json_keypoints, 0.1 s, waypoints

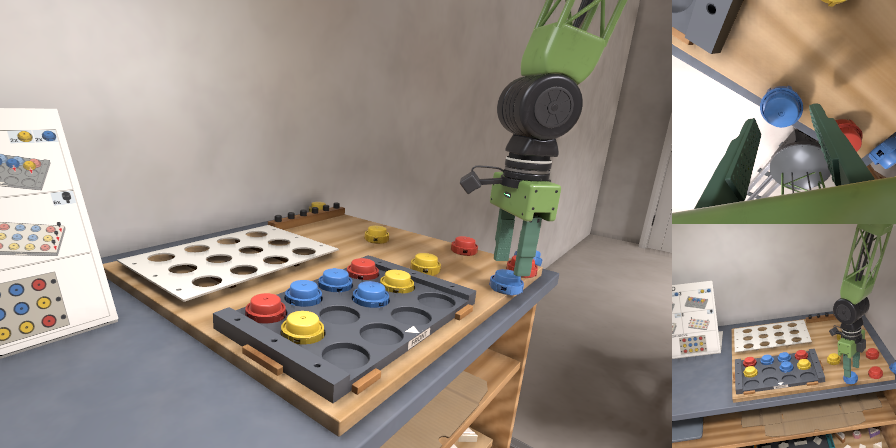R 799 111 58, 0 0 -100, 22 -97 0, 54. Base. Camera 1021 793 301, 8 -96 -28, -99 -10 5
{"arm": {"points": [798.7, 111.2, 178.2, 790.3, 147.4, 58.2, 807.0, 75.1, 58.1]}, "base": [0.0, 0.0, 0.000]}

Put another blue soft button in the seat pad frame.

{"arm": {"points": [800.9, 114.5, 163.6, 793.4, 151.6, 43.8, 810.1, 79.3, 43.4]}, "base": [0.0, 0.0, 0.001]}
